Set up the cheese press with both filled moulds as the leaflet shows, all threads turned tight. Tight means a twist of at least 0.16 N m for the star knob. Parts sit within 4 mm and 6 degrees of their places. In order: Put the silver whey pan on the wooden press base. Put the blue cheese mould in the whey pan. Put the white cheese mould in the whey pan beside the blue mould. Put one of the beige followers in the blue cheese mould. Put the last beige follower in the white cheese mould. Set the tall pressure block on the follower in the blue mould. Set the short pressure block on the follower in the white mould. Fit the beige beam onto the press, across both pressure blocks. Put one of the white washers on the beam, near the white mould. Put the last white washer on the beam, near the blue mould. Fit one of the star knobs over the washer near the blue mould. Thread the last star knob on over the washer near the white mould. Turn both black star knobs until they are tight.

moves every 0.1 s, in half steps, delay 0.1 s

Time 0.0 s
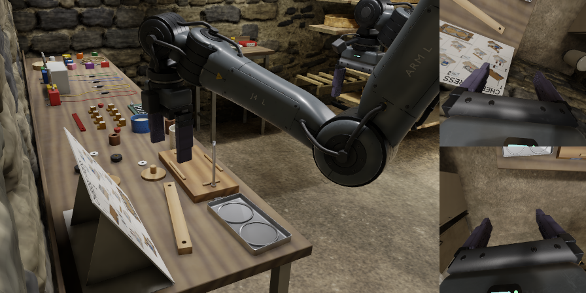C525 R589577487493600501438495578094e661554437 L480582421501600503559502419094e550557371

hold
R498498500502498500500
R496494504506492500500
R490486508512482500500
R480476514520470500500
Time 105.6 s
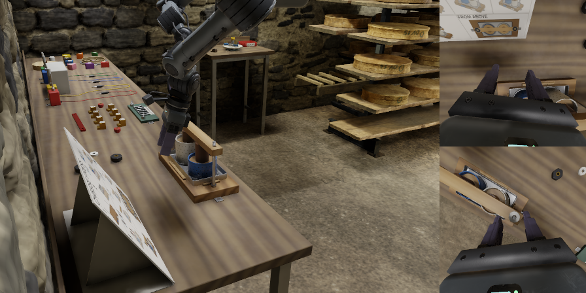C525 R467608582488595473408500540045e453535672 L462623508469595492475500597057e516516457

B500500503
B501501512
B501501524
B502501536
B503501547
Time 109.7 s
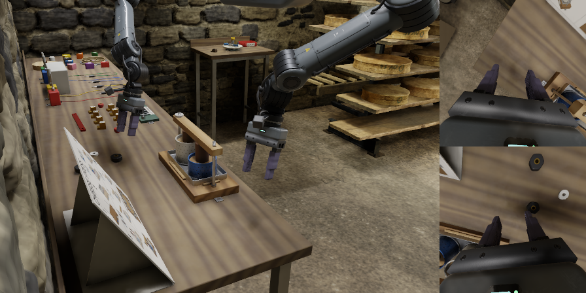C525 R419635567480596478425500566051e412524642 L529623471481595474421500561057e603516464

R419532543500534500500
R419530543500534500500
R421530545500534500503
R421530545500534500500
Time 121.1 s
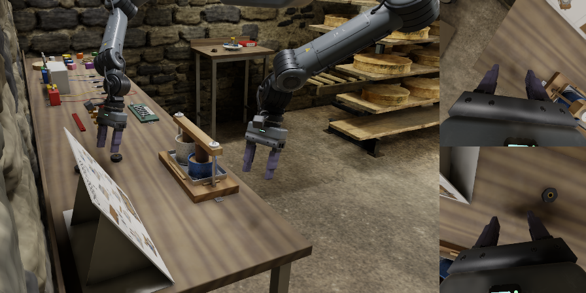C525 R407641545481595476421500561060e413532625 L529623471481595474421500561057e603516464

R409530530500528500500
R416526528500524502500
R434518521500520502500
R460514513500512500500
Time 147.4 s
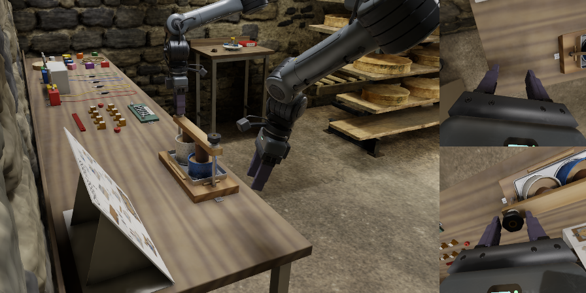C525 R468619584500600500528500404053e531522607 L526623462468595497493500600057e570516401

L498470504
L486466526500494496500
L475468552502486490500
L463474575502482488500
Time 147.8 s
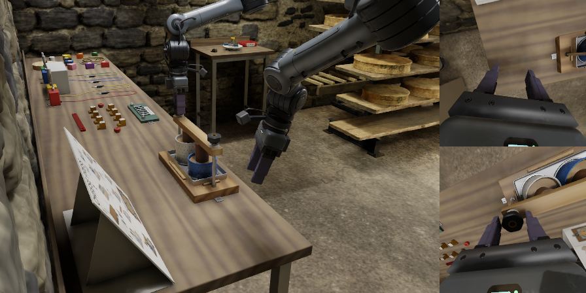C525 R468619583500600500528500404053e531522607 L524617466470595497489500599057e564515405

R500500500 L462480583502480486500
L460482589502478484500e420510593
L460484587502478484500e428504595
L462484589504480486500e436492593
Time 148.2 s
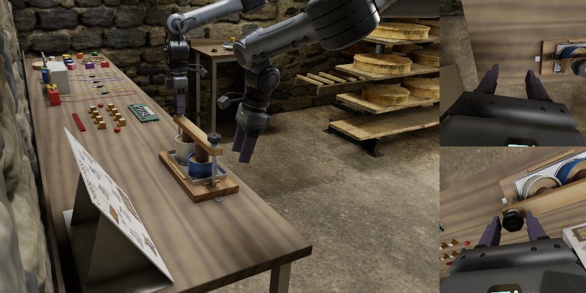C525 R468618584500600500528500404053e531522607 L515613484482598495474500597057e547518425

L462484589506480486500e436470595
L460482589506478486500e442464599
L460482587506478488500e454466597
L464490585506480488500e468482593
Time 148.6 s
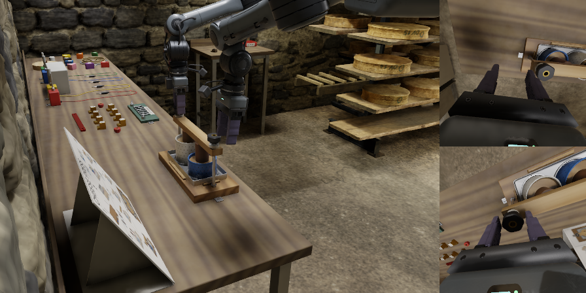C525 R468619584500600500528500404053e531522607 L507609502492600496460500592057e537513441

L465500577506482488500
L479526548
L492548518502496498500
L500550502
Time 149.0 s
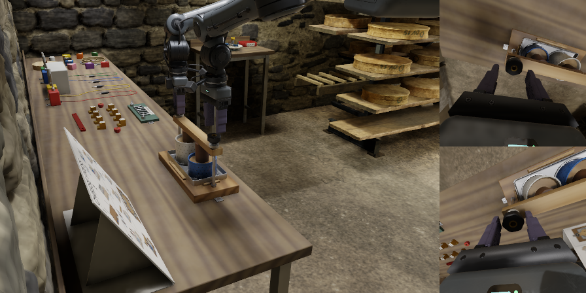C525 R467618584500600500528500404053e531522607 L500610517500600499449501586057e532512459

L500538498
L498520498
hold
L500500500
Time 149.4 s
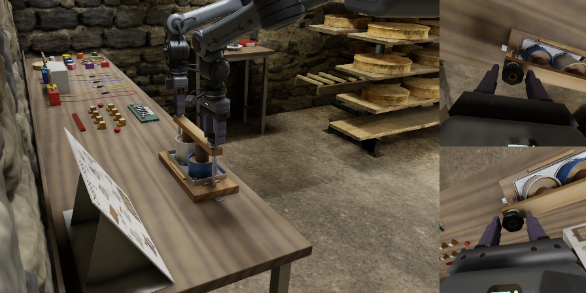C525 R468619584500600500528500404053e531522607 L500619518500600500448500586057e533517461

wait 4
R500500500500500500485 L500500500500500500481
hold
hold
hold
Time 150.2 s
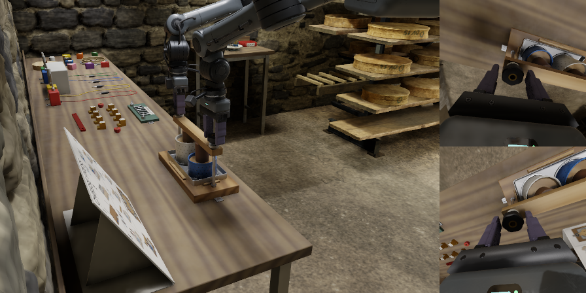C525 R468619584500600500528500404049e531522607 L500619518500600500448500586057e533517461

hold
hold
R500500500500504500500 L500500500500512500500
R500500500500514500500 L500500500500532500500
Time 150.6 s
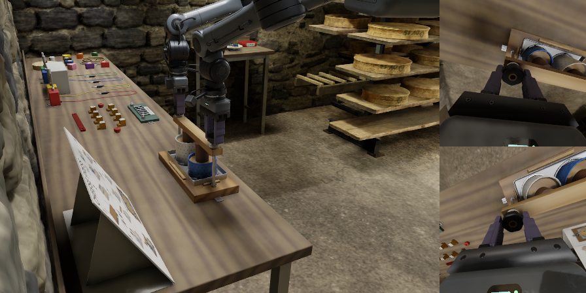C525 R468619584500600500528500404042e531522607 L500619518500600500449500586042e533517461

R500500500500526500500 L500500500500556500500
R500500500500538500500 L500500500500580500500
R500500500500544500500 L500500500500594500500
R500500500500546500500 L500500500500598500500
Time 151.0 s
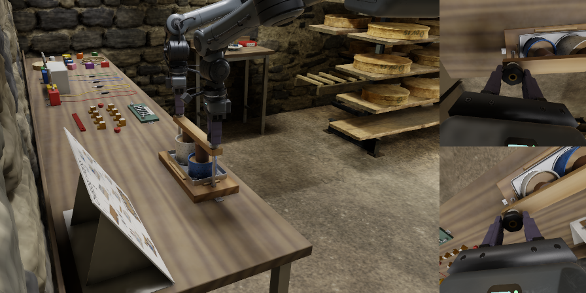C525 R468619584500600500509500400042e532523607 L500619518500600500488500599042e532514462

R500500500500546500500 L500500502500598500500e490466514
R500500500500546500500 L500500502500598500500
R500500500500546500500 L500500502500598500500
R500500502500544500500 L500500502500598500500
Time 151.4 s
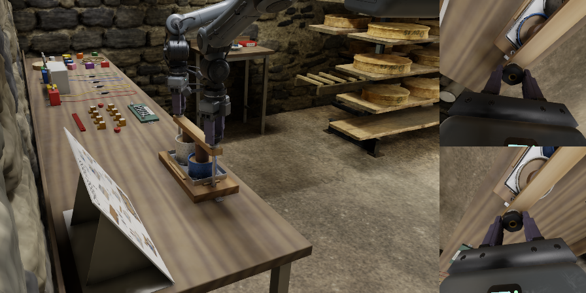C525 R468619584500600500470500405042e532525607 L500619517500600500566500575042e530506466

R500500502500544500500 L500500502500598500500
R500500502500546500500 L500500502500598500500
R500500502500546500500 L500500502500598500500e498484510
R500500502500546500500 L500500502500598500500e500498502
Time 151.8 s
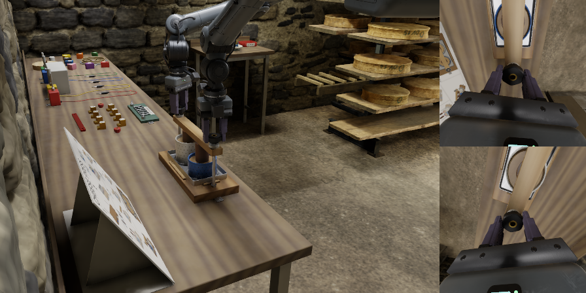C525 R467619583500600500439500421042e533526606 L500619517500600500600500508042e529500469

R500500502500546500500 L500500502500598500500e500502500
R500500502500544500500 L500500502500600500500
R500500502500540500500 L500500502500588500500e498484512
R500500502500530500500 L500500502500566500500
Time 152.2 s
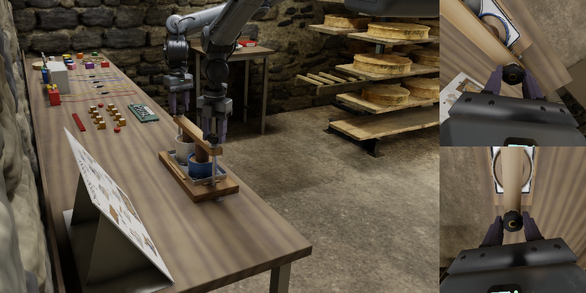C525 R467619583500600500415500447042e533527606 L500619517500600500579500438042e529499470

R502500502500518500500 L502500502500542500500
R502500502500508500500 L502500502500518500500
hold
hold
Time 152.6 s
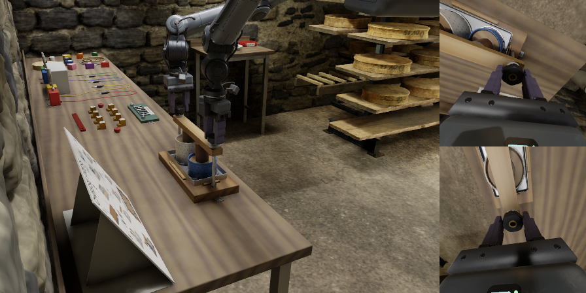C525 R467619583500600500409500458042e534527606 L500619517500600500560500420042e528497471

R502500502500498500511 L502500502500500500511
hold
hold
hold
L500500500
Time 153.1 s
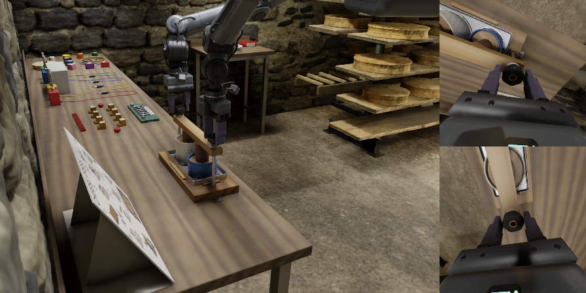C525 R468619584500600500409500458052e534527606 L500619518500600500560500420053e528497472

hold
R498500500500488500500 L498500498500488500500
R500500500500466500500 L500500500500466500500
R500498498500440500500 L500500500500438500500
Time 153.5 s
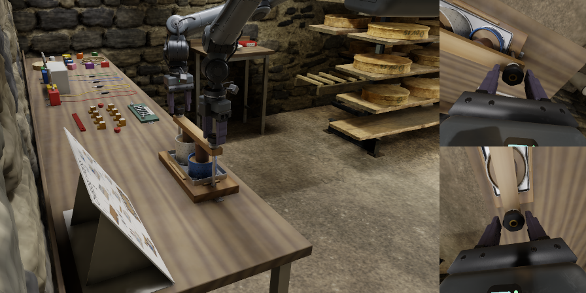C525 R468619584500600500415500447053e534527606 L500619518500600500569500428053e529498471

R500498500500414500500 L500500500500412500500
R498500500500398500500 L500500498500398500500
R500500500500394500500 L500500500500394500500
R500500500500394500500 L500500500500392500500
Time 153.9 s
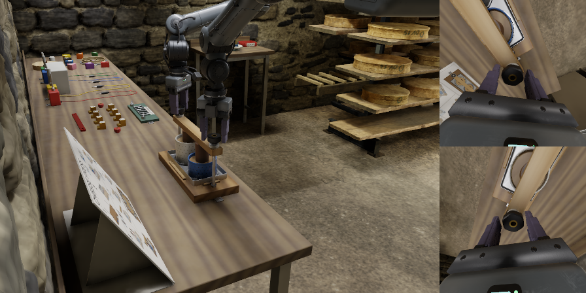C525 R468619584500600500473500404053e532525606 L500619518500600500600500494053e530505466

R500500500500394500500 L500500500500394500500
R500500500500394500500 L500500498500394500500
R500500500500394500500e488480500 L500500500500394500500
R500500502500394500500 L500500502500392500500
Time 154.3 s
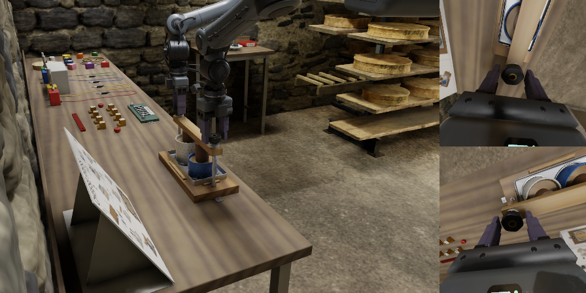C525 R468619584500600500552500414053e531522607 L500619518500600500573500569053e532512463

R498498500500394500500 L500500500500392500500
R500500500500394500500 L500502500500394500500
R500500498500394500500 L498502500500394500500
R500500500500396500500 L500500500500394500500
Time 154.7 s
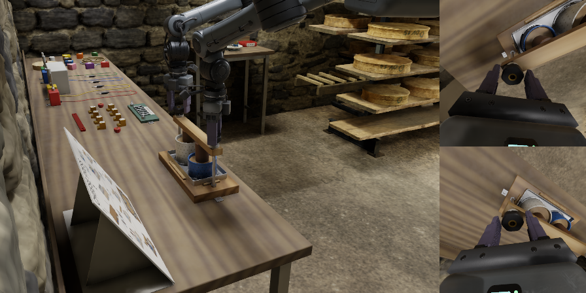C525 R467619584500600500595500470053e530519607 L500619518500600500509500600053e534518461

R500500498500394500500 L500500500498394500500
R500500500500394500500 L500500500498392500500
R498498502500394500500 L500500502500394500500
R498500500500394500500 L500500500500394500500e510518496
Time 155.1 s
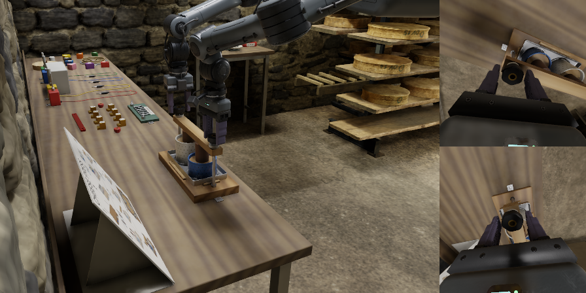C525 R467619584500600500582500558053e528515606 L500619518500600500425500567053e537525460

R500500498500394500500 L500500500500392500500e502504498
R500500500500394500500 L500500500500394500500e500498498
R500500500500396500500 L500500500500394500500e500500500
R500500500500396502500 L500500500500392500500e500500500
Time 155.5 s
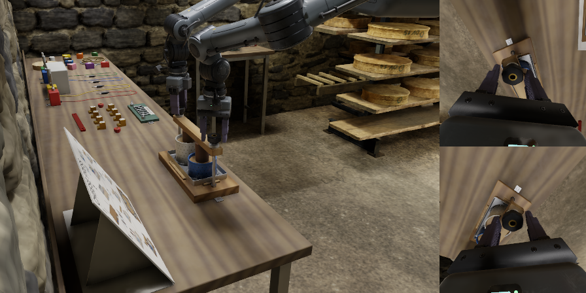C525 R467619584501600500514500599053e527511605 L500619518500600500400500490053e537526460

R500500500500394500500 L500500500500392500500e500502500
R500498502500394500500 L500500500500394500500e500500500
R500500498500394500500e496486498 L500500500500394500500e500500500
R500500500500408500500 L500500502500406500500e500498500
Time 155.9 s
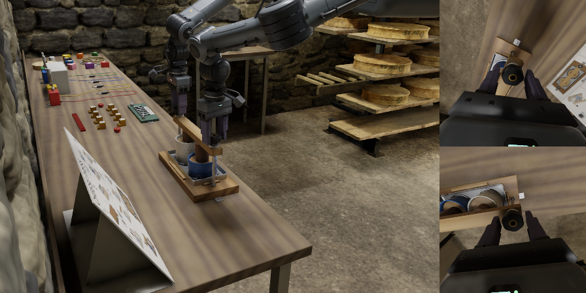C525 R467619584500600500437500578053e526507605 L500619518500600500440500420053e538526460

R500500500500428500500e500500500 L500500500500426500500
R498498500500454500500 L498500500500454500500
R500502502500482500500 L500500500500482500500
L500498500500496500500
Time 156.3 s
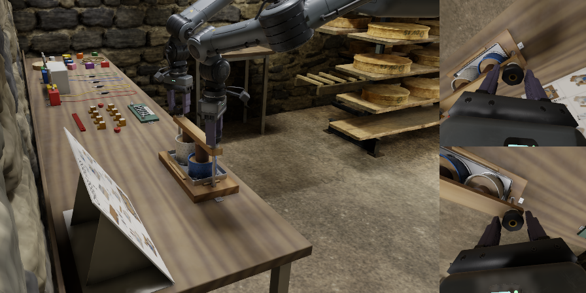C525 R467619584500600500413500550053e525506605 L500619518500600500473500404053e538527460

R500500500 L500500500
hold
R500500500500500500485 L502500500500500500485
hold
L500500500
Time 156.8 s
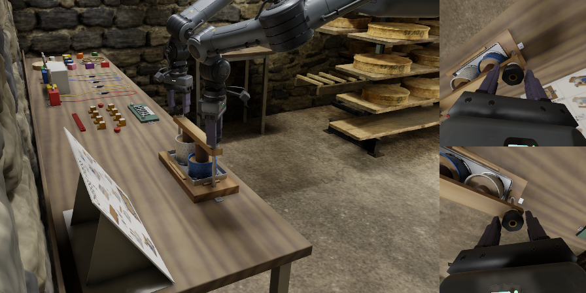C525 R467619584500600500413500549053e525506605 L500619518500600500474500403053e538527460

hold
hold
hold
hold
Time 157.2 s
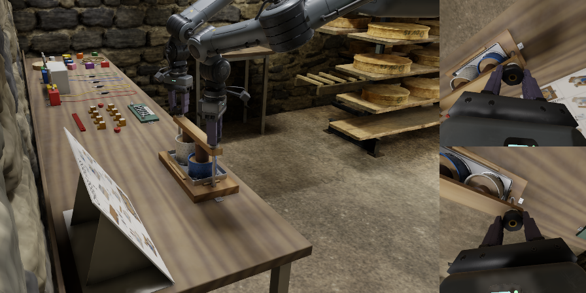C525 R467619584500600500413500549042e525506605 L500619517500600500474500403042e538527460

hold
R500500500500512500500 L500500502500512500500
R500500500500530500500 L500500502500534500500
R500500500500554500500 L500500502500558500500
R500500500500576500500 L500500502500582500500
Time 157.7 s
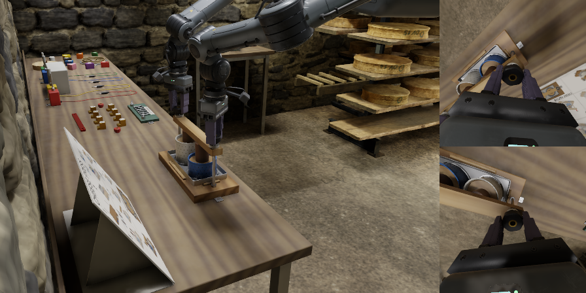C525 R467619584500600500422500563042e526507605 L500619517500600500457500410042e538526460

R500500500500588500500 L500500502500596500500e486472502
R500500500500594500500 L500500502500600500500
R500500500500594500500 L500500502500600500500
R500500500500594500500 L500500502500600500500
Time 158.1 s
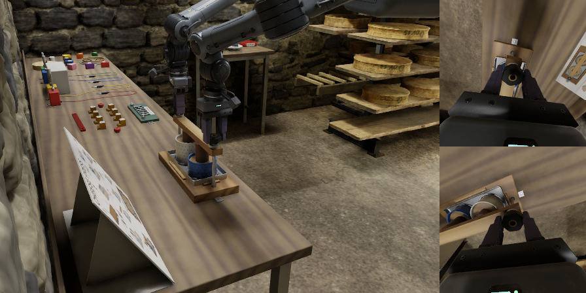C525 R467619584500600500480500598042e527511606 L500619517500600500408500461042e535521460

R500500500500594500500 L500500502500600500500
R500500500500592500500 L500500502500600500500
R500500500500592500500 L500500502500600500500e488468512
R500500500500594500500 L500500502500600500500
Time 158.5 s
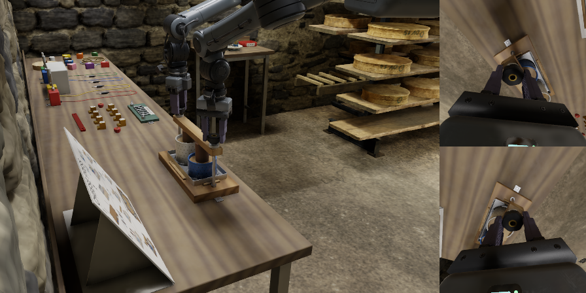C525 R467619584500600500557500582042e528516606 L500619517500600500411500546042e532514462

R500500500500594500500 L500500502500600500500
R500500500500594500500 L502500502500602500500
R500500500500594500500 L502500502500600500500
R500500500500592500500 L502500502500600500500
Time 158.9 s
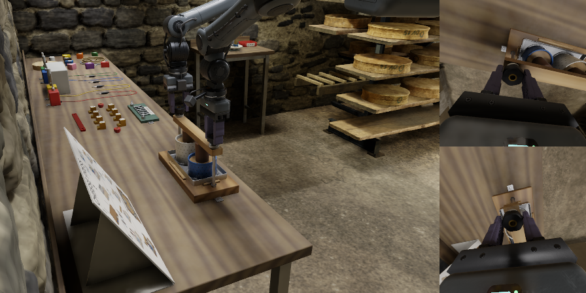C525 R467619584500600500595500532042e529518606 L500619517500600500460500592042e531510464

R500500500500592500500 L502500502500600500500e490464522
R500500500500594500500 L502500502500600500500
R500500500500594500500 L502500500500600500500
R500500500500594500500 L502500500500600500500e496490510
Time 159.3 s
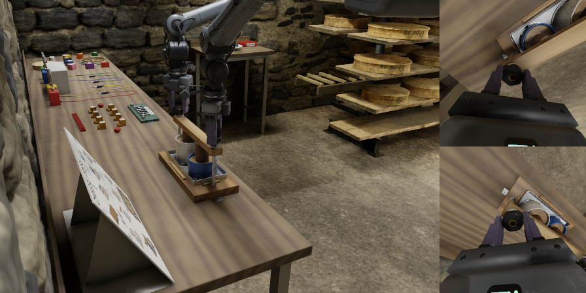C525 R467619584500600500588500453042e531522606 L500619518500600500544500590042e529501469

R500500500500594500500 L502500500498600500500e500500502
R500500500500594500500 L502500500500600500500e500504498
R500500500500592500500 L500500500500600500500e500500500
R500500500500592500500 L500500500500600500500e500502500
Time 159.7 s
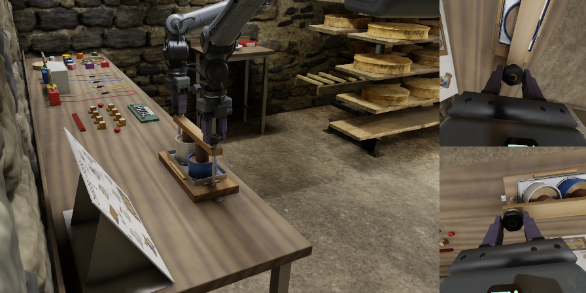C525 R467619584500600500543500410042e532524606 L500619518500600500591500542042e529501469

R500500500500594500500 L500500500500600500500e500502498
R500500500500594500500 L500500500500602500500e500502500
R500500500500594500500 L500500500500602500500
R500500500500594500500 L500500500500600500500
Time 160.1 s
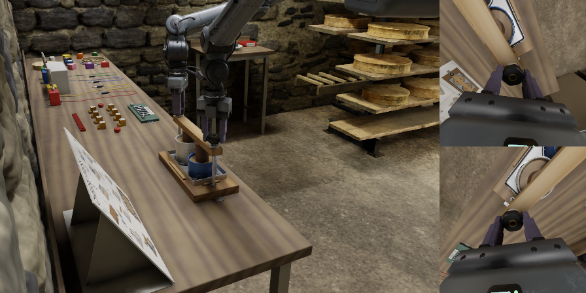C525 R467619584500600500464500407042e533527606 L500619518500600500591500457042e529500470

R500500500500582500500 L500500500500588500500
R500500500500564500500 L500500500500568500500
R500500500500540500500 L500500500500542500500
R500500500500516500500 L500500500500518500500
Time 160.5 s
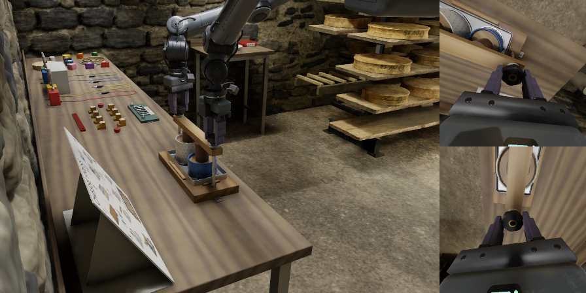C525 R467619584500600500425500433042e534529606 L500619518500600500559500419042e528496473

hold
hold
R500500500500500500511 L500500500500500500511
hold
hold
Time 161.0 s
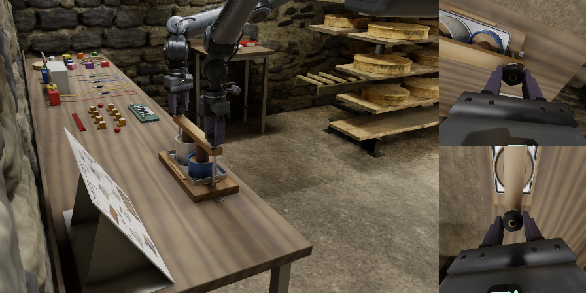C525 R467619584500600500423500436042e534529606 L500619518500600500555500417042e528495474

hold
hold
hold
R500500500500496500500 L500500500500496500500
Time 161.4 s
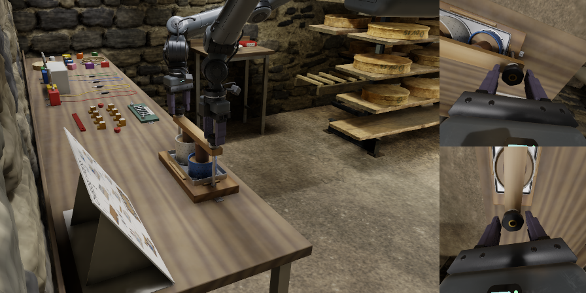C525 R467619584500600500423500436053e534529606 L500619518500600500555500417053e528495474

R500500500500480500500 L500500500500478500500
R500500500500460500500 L500500500500456500500
R500500500500434500500 L500500500500430500500
R500500500500414500500 L500500500500410500500
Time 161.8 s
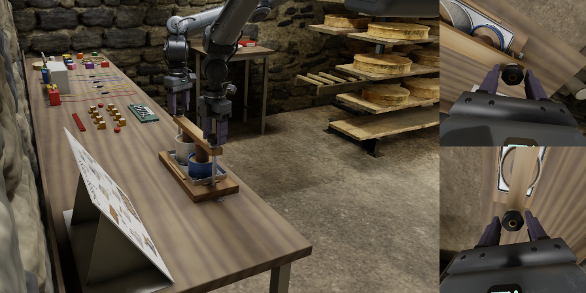C525 R467619584500600500440500420053e534528606 L500619518500600500574500433053e528497472

R500500500500408500500 L500500500500402500500
R500500500500406500500 L500500500500400500500
R500498500500406500500 L500500500500400500500
R500500500500406500500 L500500500498400500500
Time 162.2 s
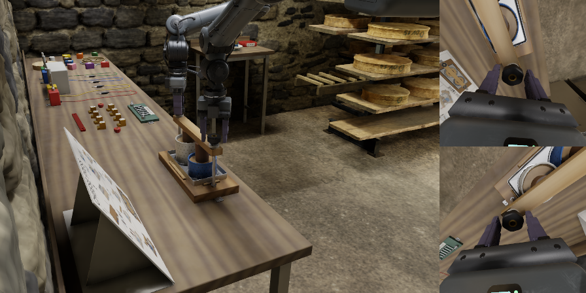C525 R467619584500600500516500401053e533526606 L500619518500600500599500512053e530505466

R500500500500406500500 L500500500500400500500
R500500500500406500500 L500500500500402500500
R500500500500406500500 L500500498500402500500
R500500500502406500500 L500502502500400500500
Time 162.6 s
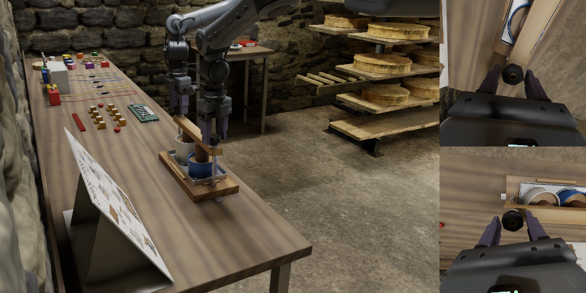C525 R467619583500600499571499430053e532524606 L500619518500600500571500571053e531510464

R500500500502406500500 L500502500500400500500
R500500498500406500500e492482500 L500500500500400500500
R500498500500406500500 L500500500500400500500
R500498502500406500500 L500500500498400500500
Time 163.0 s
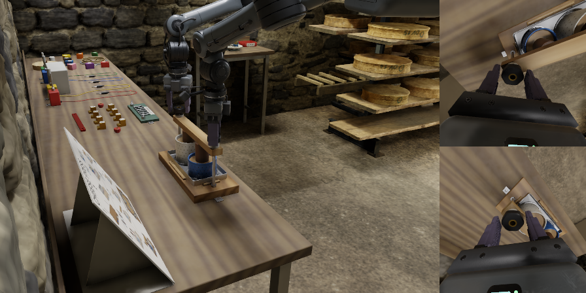C525 R467619583500600500600500495053e530521606 L500619518500600500501500600053e533517461

R500500500500406500500 L500500500498400500500
R500500500500406500500 L500500502500400500500
R500500500500404500500 L500500500500400500500
R500502500500406500500 L500500500500402500500
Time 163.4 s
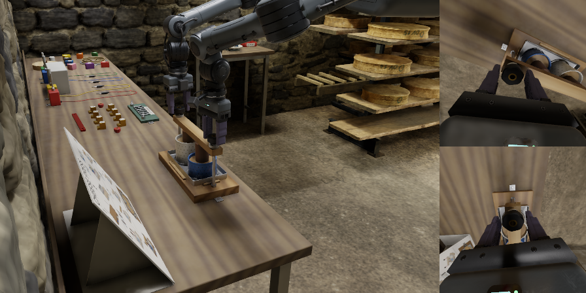C525 R467619584500600500577500563053e529518606 L500619518500600500430500572053e536523461

R500500500500406500500 L500500500500400500500
R500500500500406500500 L500500500500400500500e502506498
R500500500500406500500 L500500502500400500500
R498498500500406500500 L498500500500400500500e500498500
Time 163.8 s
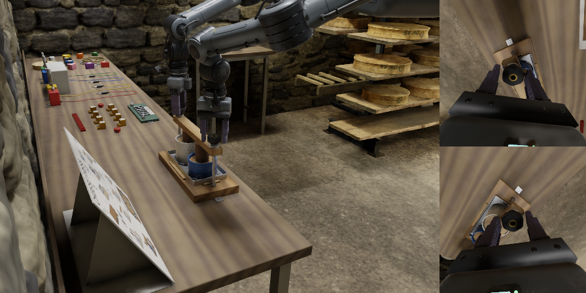C525 R467619584500600500506500600053e528514606 L500619518500600500400500493053e538527460

R500498500500406500500 L502502500500400500500e498496500
R500500500500406500500 L500498500500402500500e498498500
R500502500500406500500 L500500500500402500500e498498500
R500500498500410500500 L498500500500404500500e500500500
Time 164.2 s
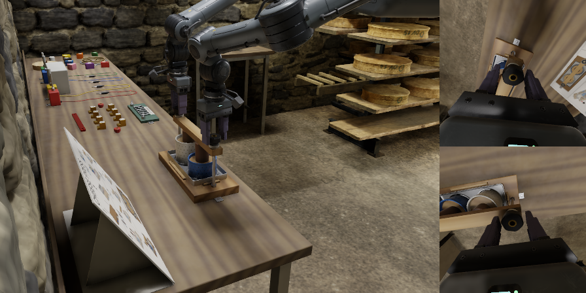C525 R467619584500600500438500578053e527510605 L500619518500600500433500426053e538526460

R500498500500426500500 L500500500500420500500
R500500500500448500500 L502500500500442500500e502502500
R500500500500474500500 L502500500500470500500
R500500500500492500500
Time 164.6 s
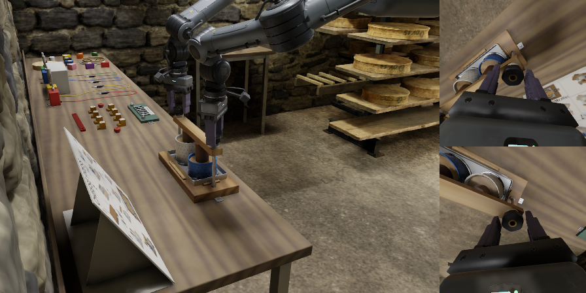C525 R467619584500600500412500547053e526508605 L500619518500600500471500404053e538527460

hold
L500500500500500500500
R500500500500500500485 L498500500500500500485
hold
